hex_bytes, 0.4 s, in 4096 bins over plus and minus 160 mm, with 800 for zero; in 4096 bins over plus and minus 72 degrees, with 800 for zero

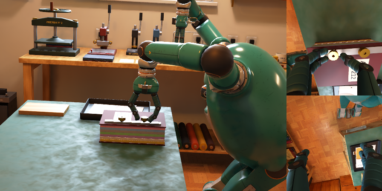R 189 257 1961, 0 100 0, -21 0 -98, 126, tips 0 -75 146, 12 74 147, -12 74 147. L 25 438 1396, -1 100 0, -99 -1 13, 29, tips 0 24 145, 12 -23 146, -12 -23 146. Base. Camera 538, 1 25 97, 100 -5 0

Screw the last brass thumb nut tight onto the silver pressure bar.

80080080080080080000080080080080080080080080080080F7F77FC8007FE2EAC1080080E801800800800800800800800800800
